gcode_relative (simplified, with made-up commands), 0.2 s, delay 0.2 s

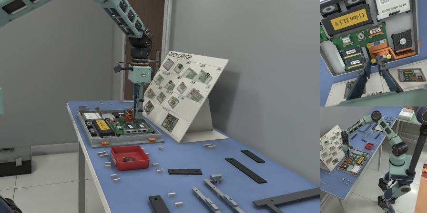R 554 -138 44, 1 0 -100, 32 95 0, 20. Base. Camera -89 -987 329, 65 73 -23, 76 -65 7

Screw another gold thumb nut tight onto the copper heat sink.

G91 G1 X-0.7 Y0.3 Z-0.1 A0.0 B0.0 C0.3 S0.0
